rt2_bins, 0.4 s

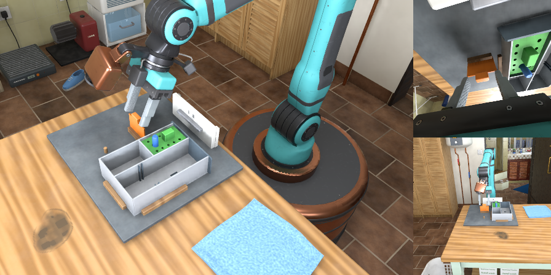R 677 42 84, 42 5 -90, -12 99 0, 52. Camera 920 652 659, -42 -58 -70, -84 53 6

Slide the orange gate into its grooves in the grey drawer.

0 128 128 126 128 127 128 133
